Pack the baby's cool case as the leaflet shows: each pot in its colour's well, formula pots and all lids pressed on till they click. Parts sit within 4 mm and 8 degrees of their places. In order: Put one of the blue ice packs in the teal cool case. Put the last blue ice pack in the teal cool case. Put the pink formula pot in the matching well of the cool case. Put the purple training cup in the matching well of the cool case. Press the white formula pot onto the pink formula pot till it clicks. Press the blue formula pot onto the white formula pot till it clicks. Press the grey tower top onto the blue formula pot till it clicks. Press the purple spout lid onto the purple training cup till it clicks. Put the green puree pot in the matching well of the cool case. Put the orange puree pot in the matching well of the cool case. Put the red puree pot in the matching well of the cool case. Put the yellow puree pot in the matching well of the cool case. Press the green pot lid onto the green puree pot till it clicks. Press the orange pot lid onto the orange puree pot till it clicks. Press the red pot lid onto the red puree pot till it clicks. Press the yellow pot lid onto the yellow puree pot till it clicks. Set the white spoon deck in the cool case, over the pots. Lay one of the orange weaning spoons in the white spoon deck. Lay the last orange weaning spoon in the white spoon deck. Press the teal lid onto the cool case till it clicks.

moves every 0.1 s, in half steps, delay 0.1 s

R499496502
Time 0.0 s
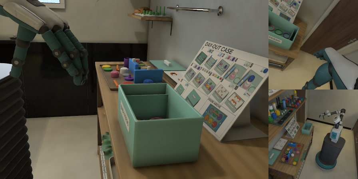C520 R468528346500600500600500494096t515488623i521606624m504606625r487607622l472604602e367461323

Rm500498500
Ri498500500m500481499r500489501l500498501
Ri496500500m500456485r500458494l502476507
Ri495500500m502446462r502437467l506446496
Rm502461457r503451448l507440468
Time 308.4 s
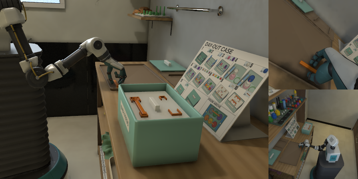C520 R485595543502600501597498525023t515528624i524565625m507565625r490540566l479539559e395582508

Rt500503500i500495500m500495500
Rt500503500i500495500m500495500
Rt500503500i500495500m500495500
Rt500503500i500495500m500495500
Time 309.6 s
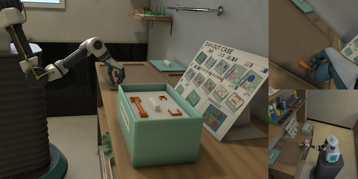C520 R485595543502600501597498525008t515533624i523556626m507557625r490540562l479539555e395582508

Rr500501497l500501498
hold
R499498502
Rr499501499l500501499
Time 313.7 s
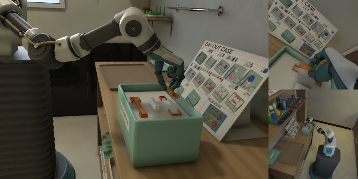C520 R534557422510599502598489519008t515533624i523556626m507556625r490542558l478541552e435537441

hold
Rt500507498m499497499
hold
hold
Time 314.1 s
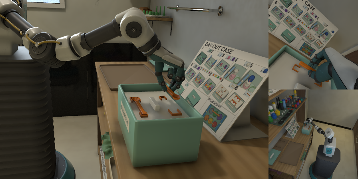C520 R534558421510599503598490519008t515533624i523556626m506557625r490542558l478541552e435537441

hold
hold
R496518499
R494538500
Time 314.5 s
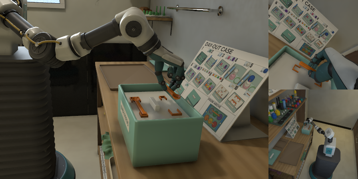C520 R534558422510599502598490519008t515533624i523556626m506557626r490542558l478541552e435537441

R494540500
R496526501
R496520501
R497516503
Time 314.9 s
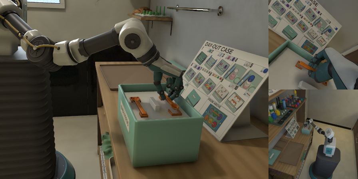C520 R534566421510599503598490519008t515533624i523556626m506557626r490542558l478541552e433540441

R497508503
hold
R496496501
hold
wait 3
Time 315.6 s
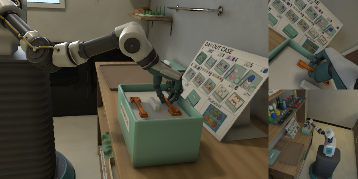C520 R534568421510599503598490519008t515533624i523556626m506557626r490542558l478541552e433540441

R494494502
hold
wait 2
Rt500505499i500497499m500498499
Rt500502500i500499500m500499500
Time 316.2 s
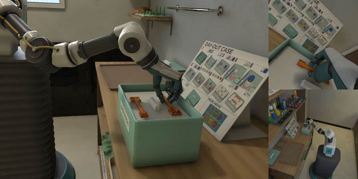C520 R534568421510599503598490519008t515533624i523556626m506557626r490542558l478541552e432541441

Rt500499500i500501500m500501500
Rt500497500i500503500m500503500
Rt500496500i500504500m500504500
hold
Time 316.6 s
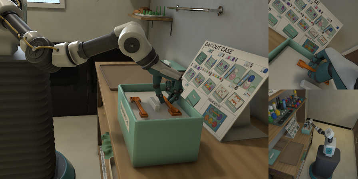C520 R534568421510599503598490519013t515531624i524558626m506559626r490542558l478541552e432541441

Rt500501500i500504500m500504500r500498503l500499503
Rr501497504
Rl500500503
Rr500500502l501500502
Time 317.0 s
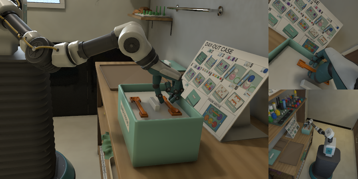C520 R533568421510599503598490519016t515531624i524563626m506562625r490539561l478540555e432541441

hold
Rm500503500l500500501
Rr500501501l500499501
R497492503
R490472509m500504501
R479452514500504500500t500496500i500504500m501508501r500500501l500500501
R463452523501516502500m500505501r500500502
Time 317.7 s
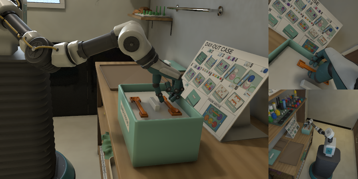C520 R533566422510599503598490519017t515531624i524563626m506564625r490540563l478539557e432541440

R447466533501528504500t501495500i500505500m500503500l501500502
R438476540502532506500t501495500i500504500m500502500r500500502
R437478542502532506500t500495500i500504500m500503500
R444482538501526504500t500496500i500504500m500503500
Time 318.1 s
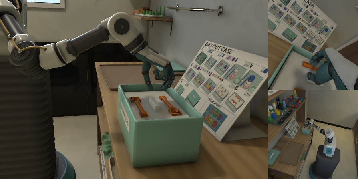C520 R524559428509600501600491503028t515525624i524569626m506569626r490540565l479539559e422544432

R456486529501520502500
R475490515
R491494507501504502500
hold
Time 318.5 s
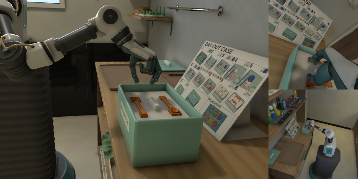C520 R515556434507600500599493488035t515522624i524572626m506572626r490540566l479539559e414543426

hold
hold
hold
B501501503
B505505510
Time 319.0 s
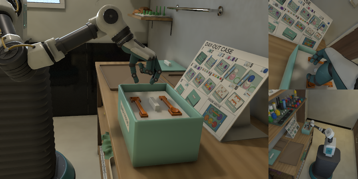C520 R515556434507600501599494488036t515522624i524573626m506572626r490540566l479539559e415543427

B510510522
B515515534
B520520545
B525526555
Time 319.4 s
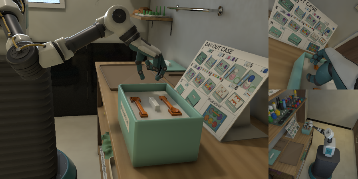C520 R523556447507600501600493494036t515522624i524573626m506572626r490540566l479539559e423544435

B528530564
B530532569
B533535576
B534537579
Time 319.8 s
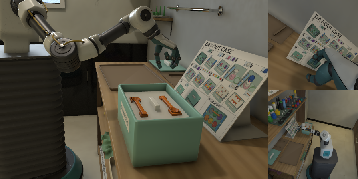C520 R543556493506600502599494512036t515522624i524573626m506572626r490540566l479539559e447544464

B534538580
B534538581
B533537578
B532536575
